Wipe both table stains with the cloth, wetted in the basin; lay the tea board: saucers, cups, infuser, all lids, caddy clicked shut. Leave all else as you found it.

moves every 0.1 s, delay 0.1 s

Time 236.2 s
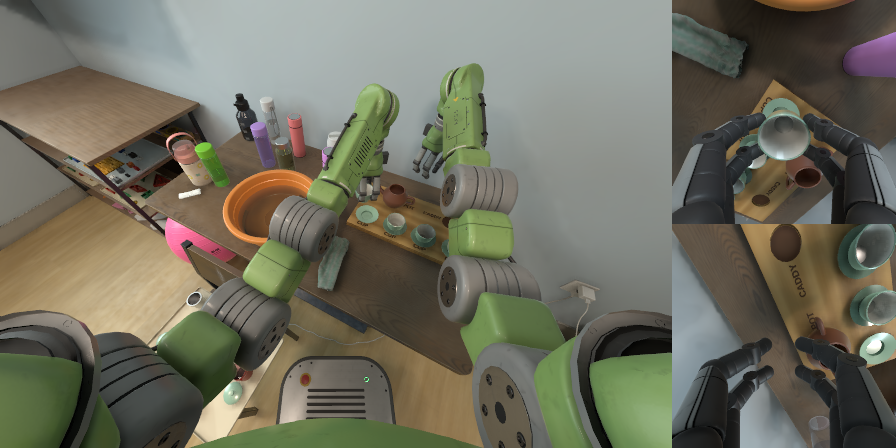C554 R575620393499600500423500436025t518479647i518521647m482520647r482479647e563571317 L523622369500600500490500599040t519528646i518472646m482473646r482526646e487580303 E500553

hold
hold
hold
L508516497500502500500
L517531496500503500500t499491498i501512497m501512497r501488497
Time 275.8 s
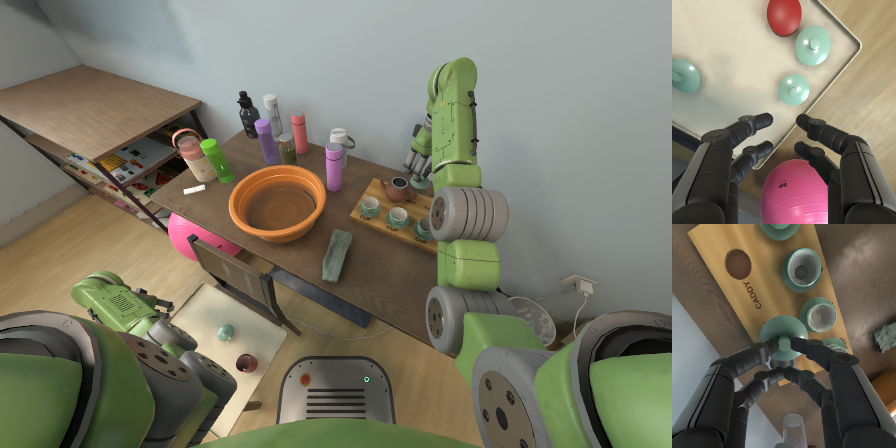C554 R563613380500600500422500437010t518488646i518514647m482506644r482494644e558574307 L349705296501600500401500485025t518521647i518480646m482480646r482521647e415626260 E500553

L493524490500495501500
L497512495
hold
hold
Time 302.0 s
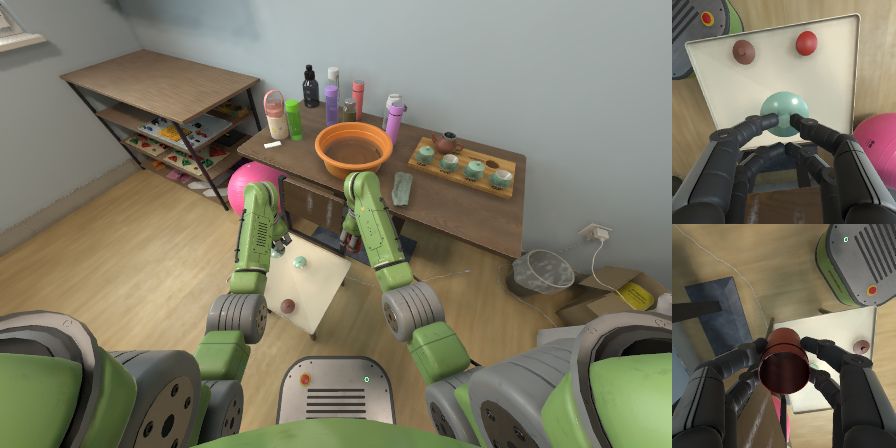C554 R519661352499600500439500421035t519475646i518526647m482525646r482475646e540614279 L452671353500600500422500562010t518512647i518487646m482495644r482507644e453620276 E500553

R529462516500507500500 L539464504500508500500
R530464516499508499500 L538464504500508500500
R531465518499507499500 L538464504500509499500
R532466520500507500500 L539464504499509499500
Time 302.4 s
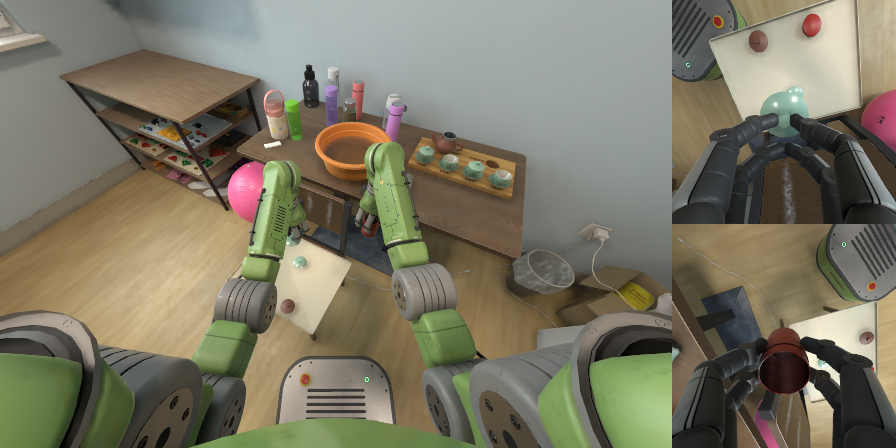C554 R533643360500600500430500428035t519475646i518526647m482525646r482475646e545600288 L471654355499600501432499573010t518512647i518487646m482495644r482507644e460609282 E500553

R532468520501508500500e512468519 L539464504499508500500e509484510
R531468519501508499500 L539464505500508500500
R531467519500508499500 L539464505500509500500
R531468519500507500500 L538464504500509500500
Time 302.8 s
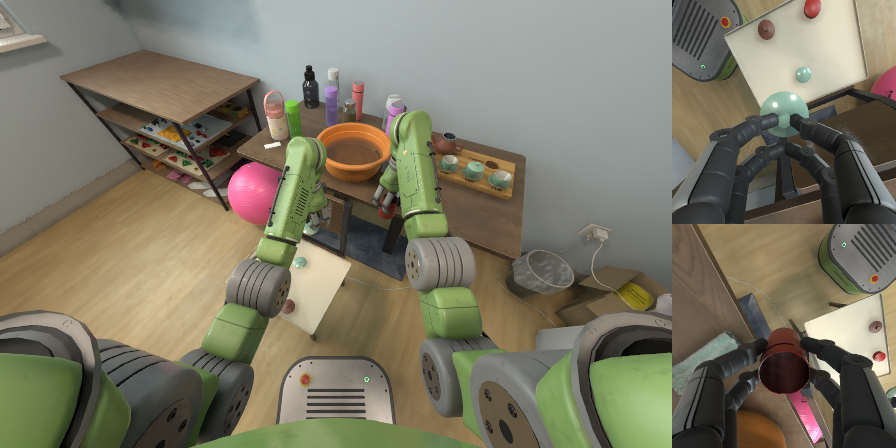C554 R547630369500600500422500437035t519475646i518526647m482525646r482475646e550588297 L488639358500600500442500581010t518512647i518487646m482495644r482507644e468600288 E500553

R530468519501507500500 L537465503500508499500
R528470517501507499500 L535467503500508499500
R523475513501506499500 L528472502500506500500
R517481509501504500500 L520479501500504500500
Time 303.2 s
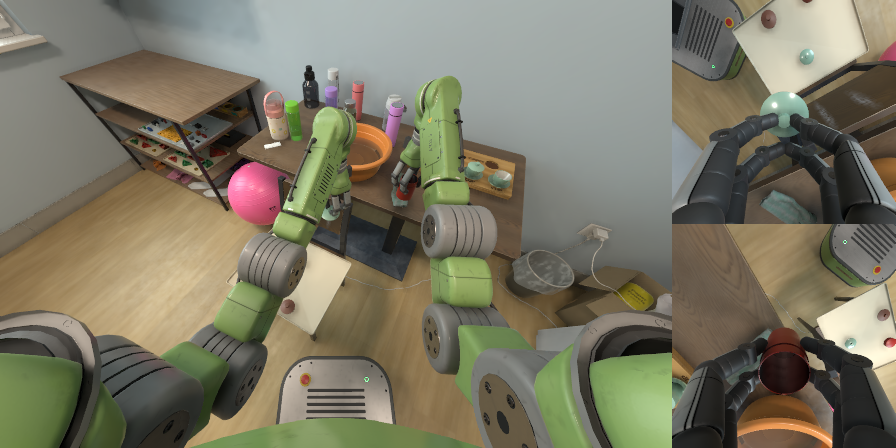C554 R560617378500600500416500446035t519475646i518526647m482525646r482475646e556576304 L504625360500600500452500588010t518512647i518487646m482495644r482507644e476587293 E500553

R508489504500502500500 L510489500
L502496499501501499500
hold
Le499489499
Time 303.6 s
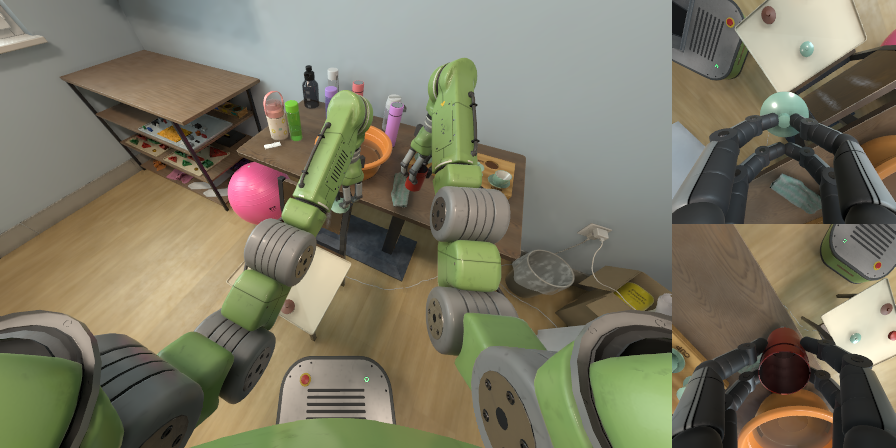C554 R563614380500600500415499448035t519475646i518526647m482525646r482475646e557574306 L508621360500600500455500589010t518512647i518487646m482495644r482507644e477585294 E500553

R499499499 Le498488500
Le498488500
L499499500
L498499500
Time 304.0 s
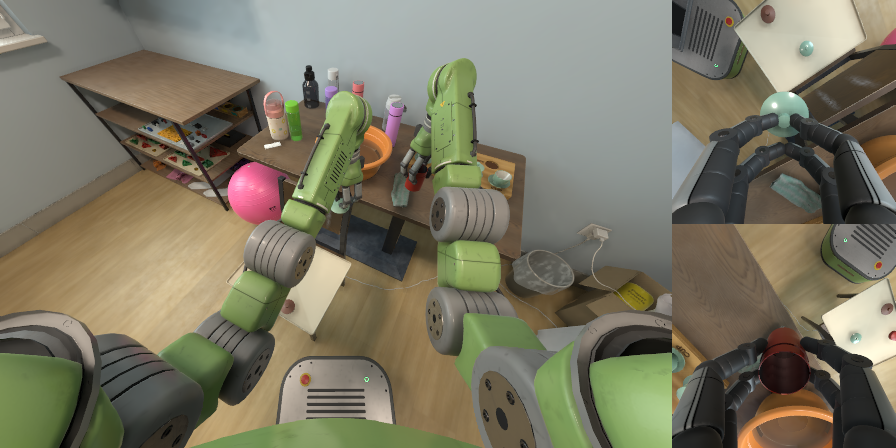C554 R563614380500600500415500448035t519475646i518526647m482525646r482475646e557574306 L508621360500600500455500589010t518512647i518487646m482495644r482507644e477585294 E500553

hold
hold
hold
B501498500
B506494499
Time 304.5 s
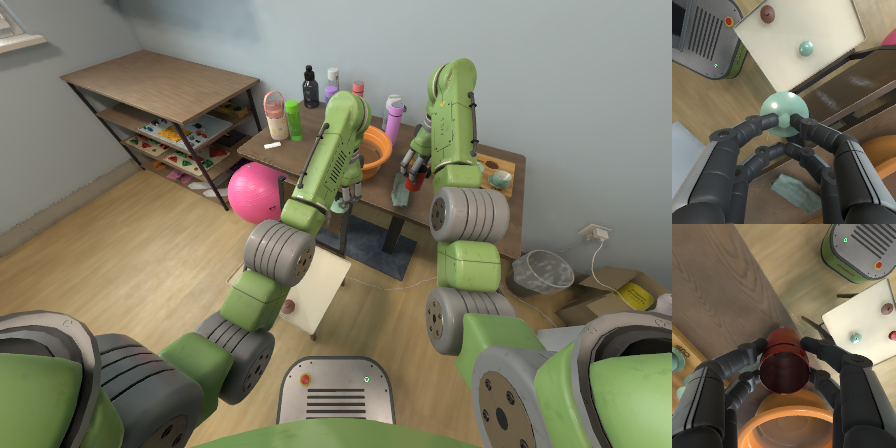C554 R563614380500600500415500448035t519475646i518526647m482525646r482475646e557574306 L507621361500600500455500589010t518512647i518487646m482495644r482507644e478585294 E500553

L500500499 B512487497
Le500493501 B519480495
B524473493
B530467492
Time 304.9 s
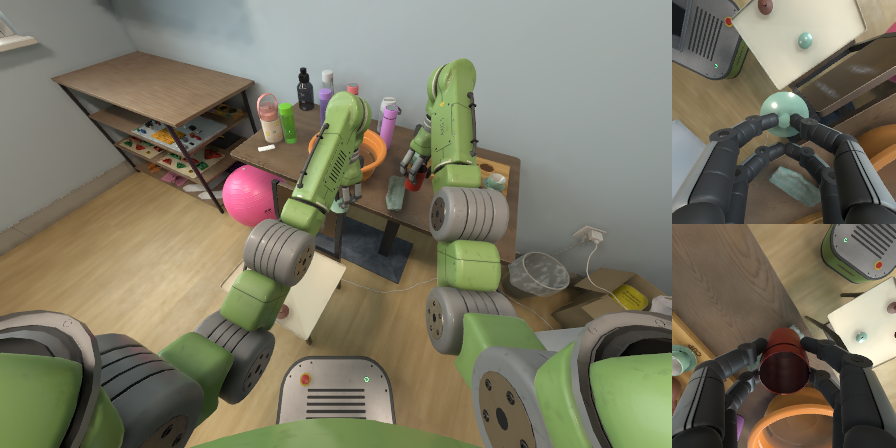C554 R563613380500600500415500448035t519475646i518526647m482525646r482475646e556574306 L508621361500600500455500589010t518512647i518487646m482495644r482507644e477585293 E500553

B534462491
B538458490
Le500492500 B541454489
B544451489
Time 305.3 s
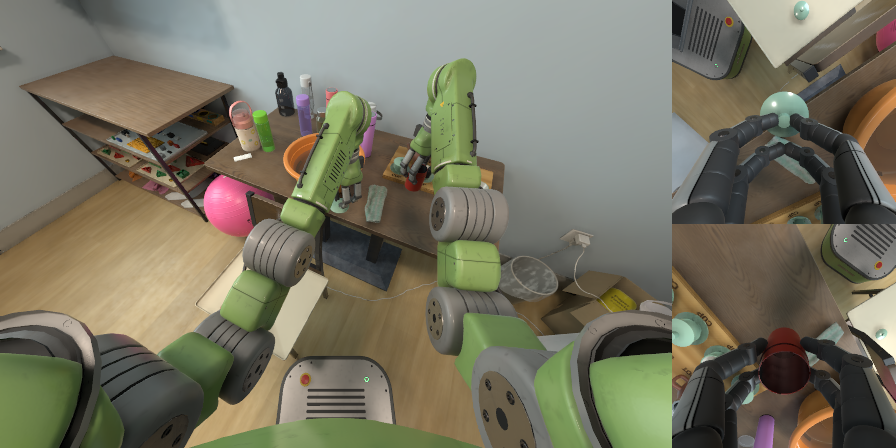C554 R563614380500600500415500448035t519475646i518526647m482525646r482475646e554574305 L508621361500600500455500589010t518512647i518487646m482495644r482507644e475584292 E500553

B545449489
B546449488
B545450488
B545450488
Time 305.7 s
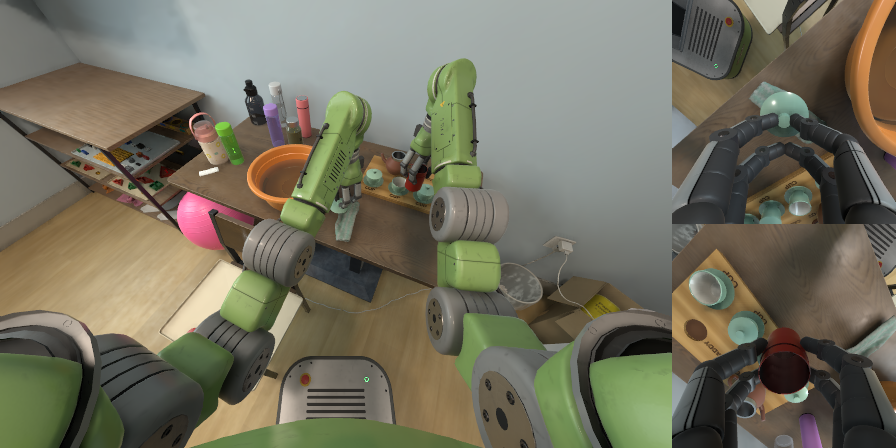C554 R563614380500600500415500448035t519475646i518526647m482525646r482475646e553574304 L507621360500600500455500589010t518512647i518487646m482495644r482507644e474584291 E500553

Le500493501 B542453489
B540456490
Rt500508498i501486496m501487496r501513496 B536460491
B532465491
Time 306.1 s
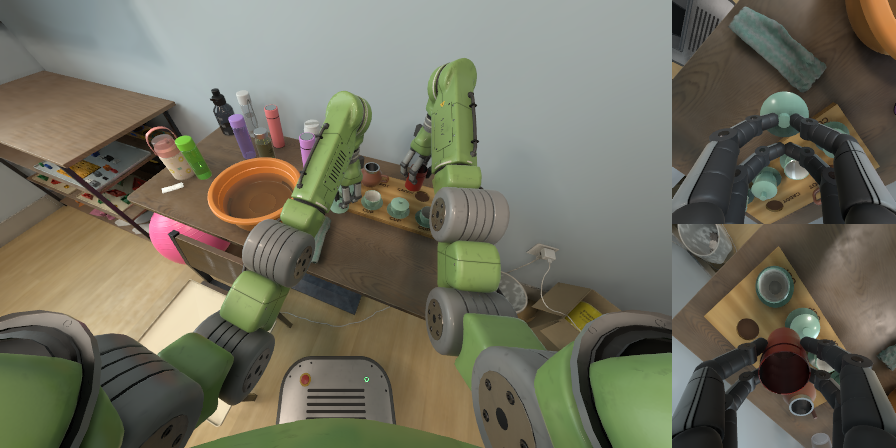C554 R563614380500600500415500448035t519475646i518526647m482525646r482475646e556574305 L507621360500600500455500589010t518512647i518487646m482495644r482507644e477584293 E500553

B527471493
B521477495
Rt499505499i501491497m501492498r501509498 B515483496
Ri501491497m501492498r501509498 B509490497
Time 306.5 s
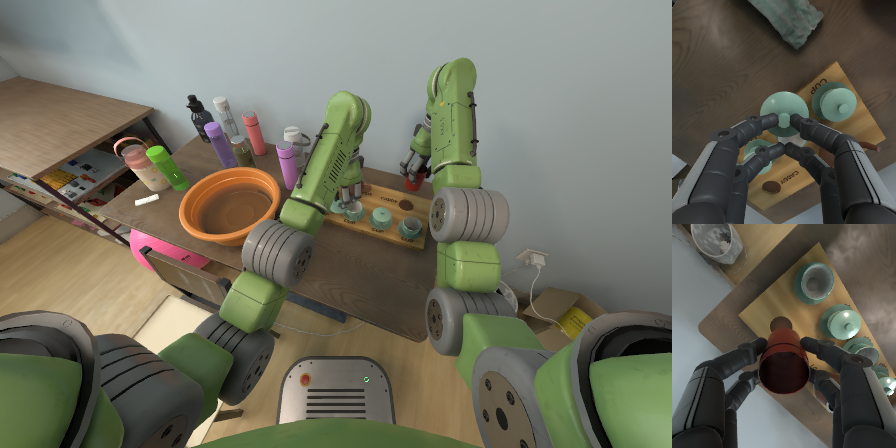C554 R562614379500600500415500448035t519475646i518526646m482525646r482475646e556574305 L507621360500600500455500589010t518512647i518487646m482495644r482507644e476584292 E500553

Ri501491497m501492498r501509497 Le501493502
Rt500506498i501491498m501492498r501509497 Le501493502
Le501493502
Le501493502
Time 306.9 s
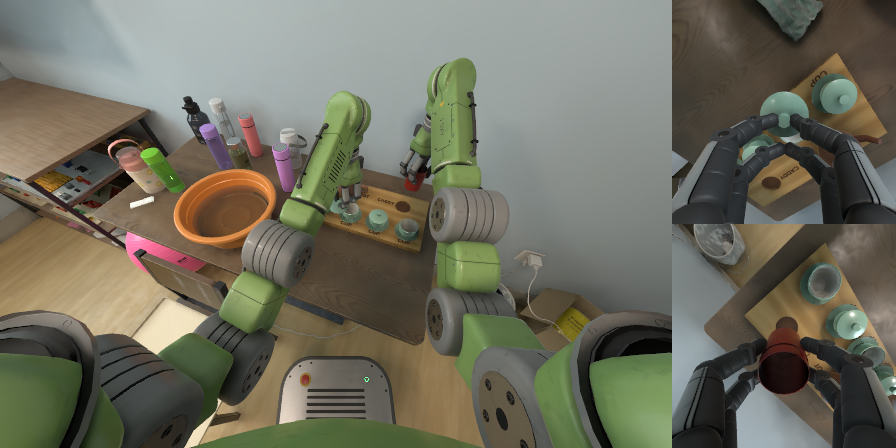C554 R563613380500600500415500448035t518475646i518526646m482525646r482475646e557574306 L507621360500600500455500589010t518512647i518487646m482495644r482507644e477584294 E500553

hold
hold
hold
hold
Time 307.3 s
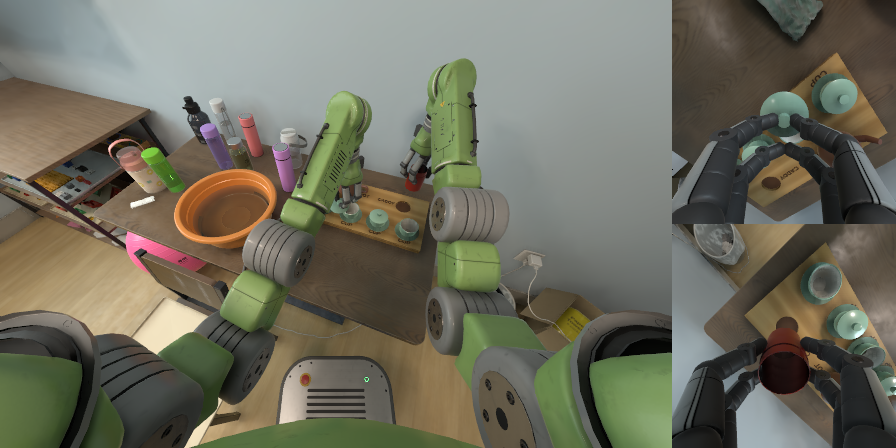C554 R563614380500600500415500448035t519475646i518526646m482526646r482475646e557574306 L507621360500600500455500589010t518512647i518487646m482495644r482507644e477584293 E500553

hold
Le500493501
hold
hold
R498509498 L506498506
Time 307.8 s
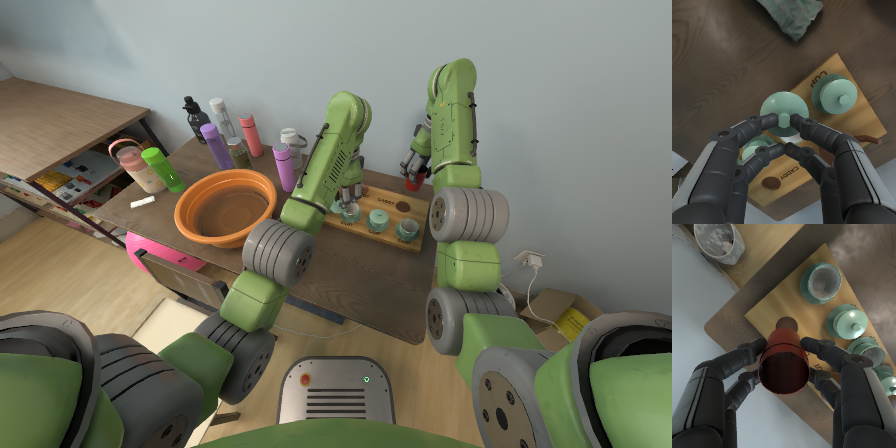C554 R563614380500600500415500448035t519475646i518526646m482526646r482475646e557574306 L507621360500600500455500589010t518512647i518487646m482495644r482507644e477584294 E500553

R497521498 L514499514500499500500e511490515
R497533498i501491498m501492498r501509498e499513501 L520505520500498500500e515492521
R496538498500499500500i501491498m501492498r501509498 L522511522500498500500
R496534497501499500500i501491498m501492498r501509498 L515517515
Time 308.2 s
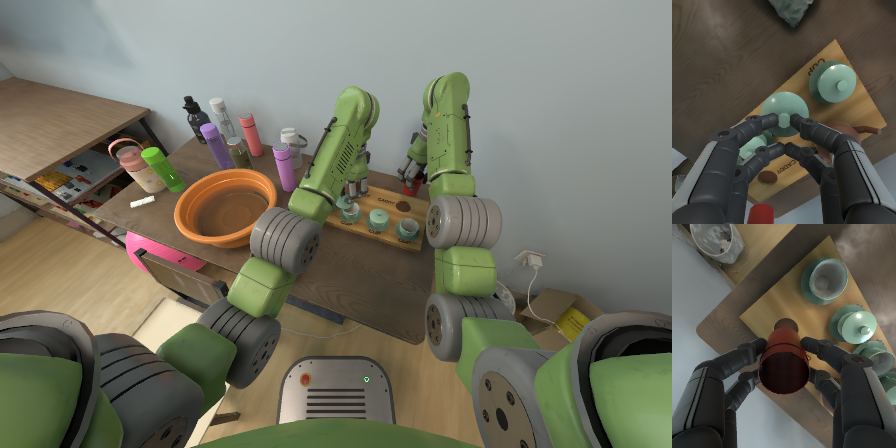C554 R562624380500600499415499448035t519475646i518526646m482526646r482475646e556581305 L514623367499600499453500588010t518512647i518487646m482495644r482507644e483581302 E500553

R498526497i501490498m501491498r501510498 L507519506501499499500
R498512498i501490498m501491498r501510498 L501512500
R498503498i501490498m501491498r501510498
Ri501490497m501491497r501510497
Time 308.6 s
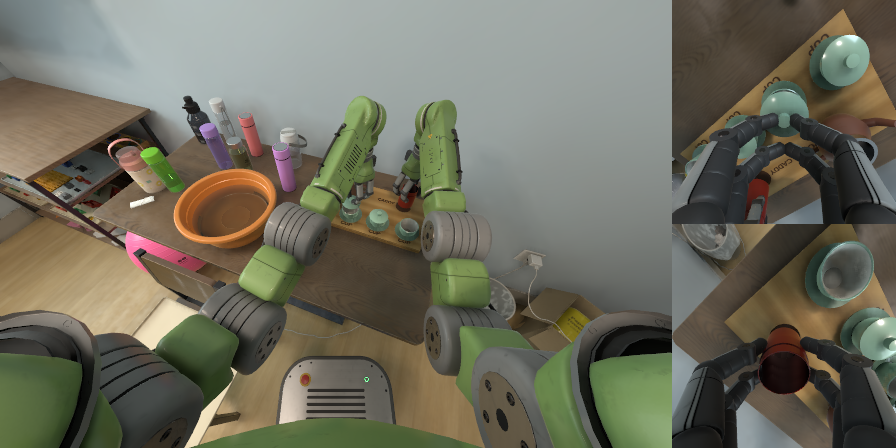C554 R561634379500600500415500447035t519475646i518526647m482526646r482475646e556587303 L517629371500600500452500588010t518512647i518487646m482495644r482507644e484584303 E500553

Ri501490497m501491498r501510497 L499500499
hold
Ri501490497m501491498r501510497
R499498498i501490498m501491498r501510498
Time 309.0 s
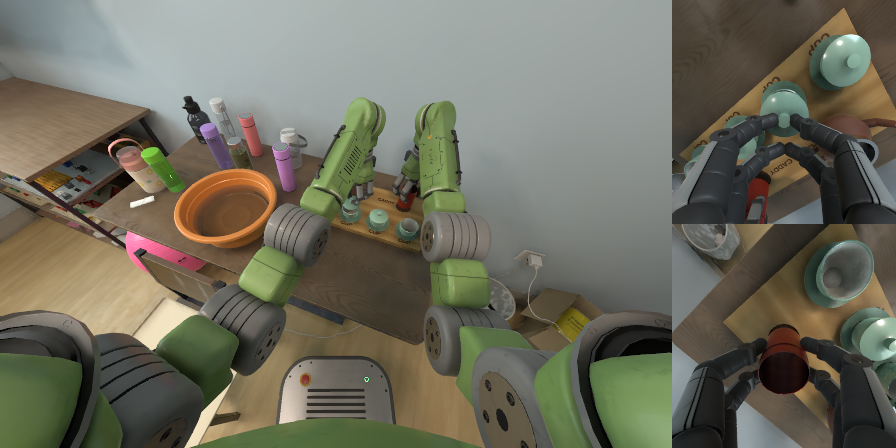C554 R561634379500600500415500447035t519475646i518526646m482526646r482475646e556587303 L517629371500600500452500588010t518512647i518487646m482495644r482507644e484585303 E500553

Ri501490498m501491498r501510498
Ri501490498m501491498r501510498
Ri501490497m501491498r501510497
Ri501490497m501491498r501510497
Ri501490497m501491498r501510497
R499503499i501490497m501491497r501510497 L499503498
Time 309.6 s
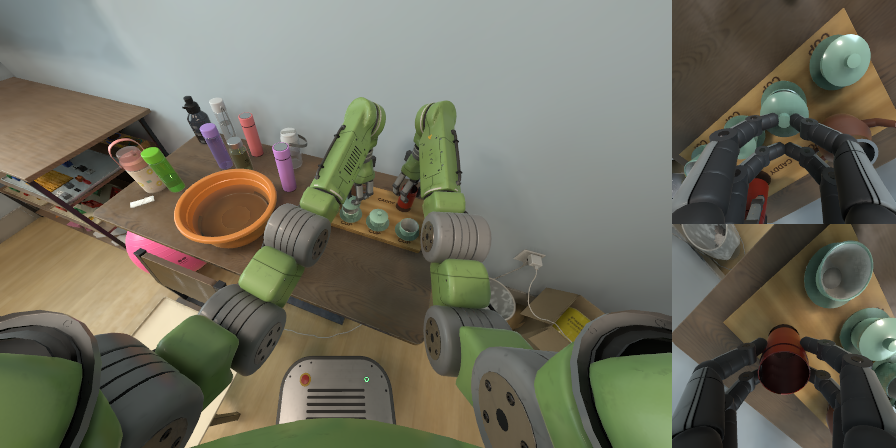C554 R561634379500600500415500447035t519475646i518526646m482526646r482475646e556587303 L517629371500600500452500588010t518512647i518487646m482495644r482507644e484585303 E500553

R499510499i501490497m501491497r501510497 L499510498
R499514499i501490498m501491498r501510498 L499514498
R499512499i501490497m501491498r501510497 L499512499
R499508499t500503499i501495499m501496499r501505499 L499508499t500495498i500507498m500503499r500497499
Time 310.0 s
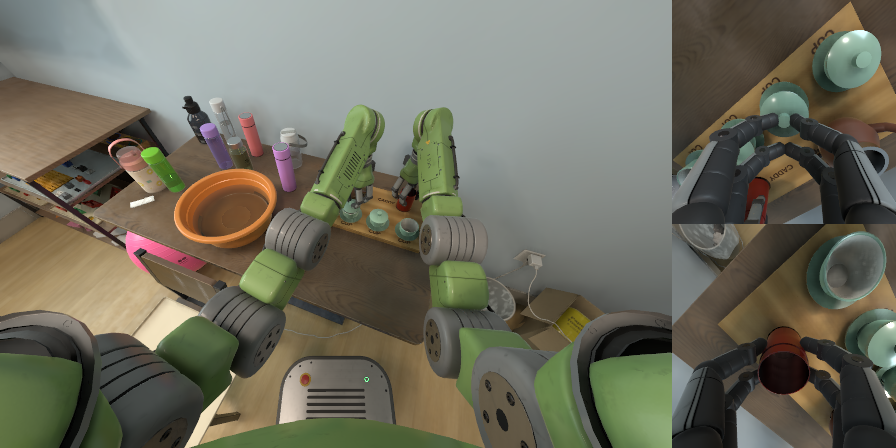C554 R561638379500600500415500447035t519475646i518526646m482526646r482475646e556589303 L517634371500600500452500588010t518512647i518487646m482495644r482507644e484587303 E500553

Rt500499500i500499500m500499500r500501500 Lt500499500i500501500m500501500r500499500
Ri500501500m500501500r500499500 Lt500501500i500499500m500499500r500501500
Rt500499500i500502500m500501500r500499500 Lt500501500i500498500m500498500r500502500
R499499499t500498500i500502500m500502500r500498500 Lt500502500i500498500m500498500r500502500
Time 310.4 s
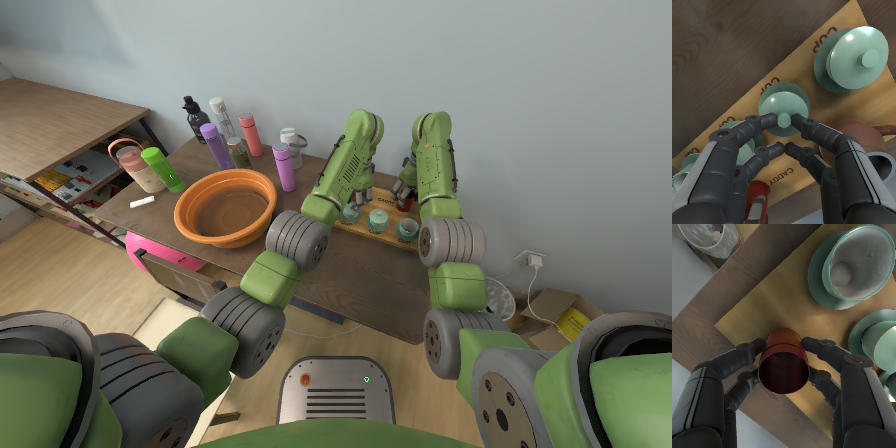C554 R561640379500600500415500447039t519473646i518527647m482527646r482473647e556591303 L517635371500600500452500588013t518514647i518485647m482494644r482509645e484589303 E500553

Rt500497500i500503500m500503500r500497500 Lt500503500i500497500m500497500r500503500
Rt500496500i500503500m500504500r500496500 Lt500506500i500494500m500490501r500508501
Rm500503500 Li500496499m500489501r500509501
Ri500502500 Li500498500m500491502
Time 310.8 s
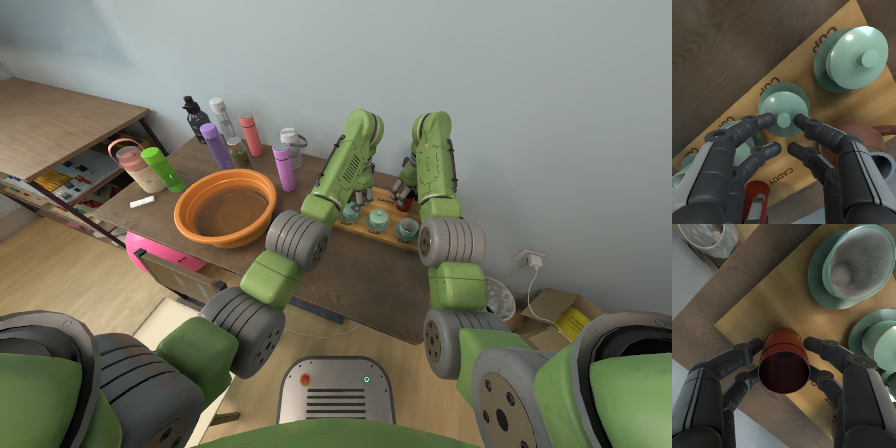C554 R561640379500600500415500447046t519469646i518530647m482531646r482469647e556591303 L517635371500600500452500588024t518520647i518480647m482486645r482516645e484589303 E500553

Li500499500m500494501r500504501
Lm500497501r500503501
hold
hold
R499492499 L498489499
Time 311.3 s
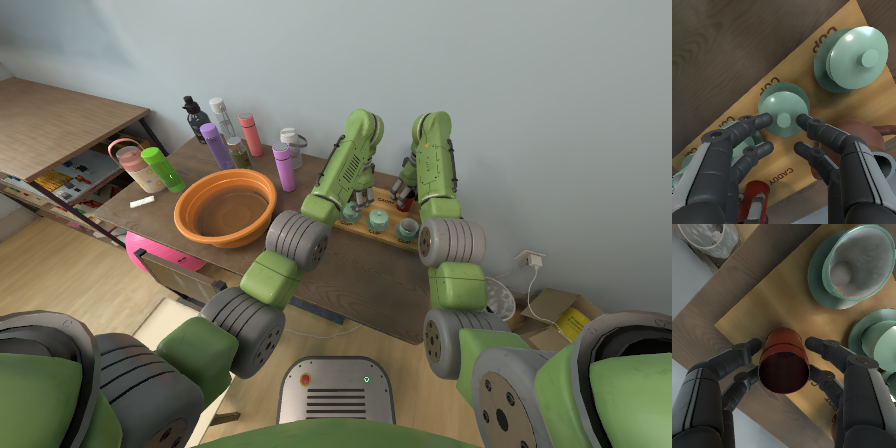C554 R561640379500600500415500447047t519468646i518531647m482531646r482469647e556591303 L517635371500600500452500588025t518521647i518480647m482480647r482520647e484589303 E500553

R499485499 L495479499m500499500
R496481498 L485474500500496500500
R493479498500499500500 L471474501500491500500
R490476499500498500500 L459477503500487500500
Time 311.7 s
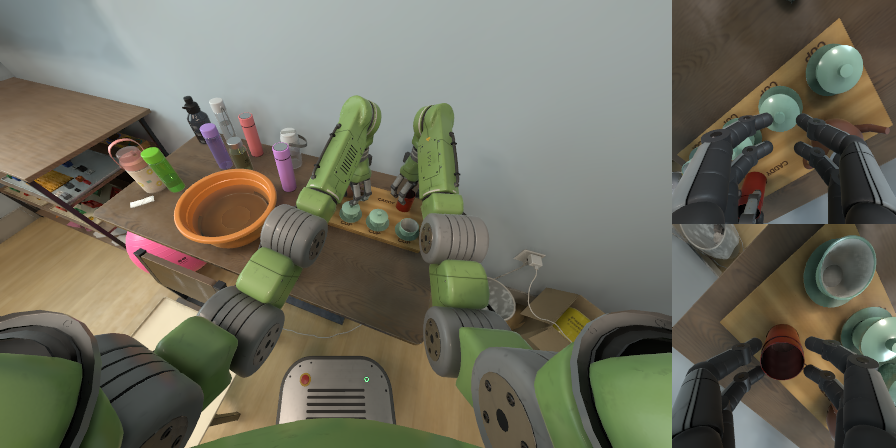C554 R560633379500600500415500447047t519468646i518531647m482531646r482469647e555586303 L511625371500600500447500585025t518521647i518480647m482479647r482520647e480584303 E500553

R485475498500497500500t500502500i500497500m500497500r500503500 L452484504500484500500
R478477498500496500500t500508500i500492500m500492500r500509500 L449489505500483500500
R472480498500494500500t500503500i500498500m500499500r500502500 L448492505499482500500
R469484497500493499500t500504499i500493498m500493498r500507498e485493504 L448492505499483501500
